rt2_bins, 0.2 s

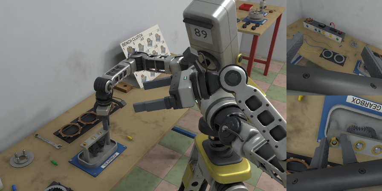R 430 -215 126, 0 0 -100, 29 96 0, 23. L 344 260 570, 90 -31 -29, -36 -93 -11, 110. Base. Camera 453 856 956, -15 -83 -54, -98 18 -1

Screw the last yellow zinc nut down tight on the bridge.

0 128 128 128 128 128 203 255 128 128 128 128 128 128 0 128 128 128
